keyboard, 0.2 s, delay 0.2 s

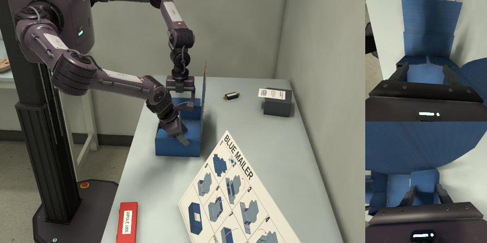R 8 819 1150, 43 86 28, 7 28 -96, 56. L -9 817 1374, 0 100 0, 100 0 -8, 89. Base. Camera 1702, 0 55 84, 100 0 0

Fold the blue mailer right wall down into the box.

R> d2 f7 k4 e2 x3
